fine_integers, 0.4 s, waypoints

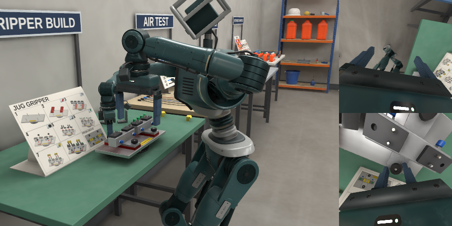R 417 -158 82, -1 1 -100, 2 100 1, 38. L 381 383 316, 0 0 -100, 71 -71 0, 110. Base. Camera 532 1264 578, -25 -93 -27, -96 26 0
41655,-15850,8187,-295,-31328,-209,3793,38120,38286,31577,28989,12014,-5,11000,0,0,0

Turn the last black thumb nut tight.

41688,-15853,8168,10747,-29442,-262,0,38125,38281,31581,28991,12014,-3,11000,-3,2,1
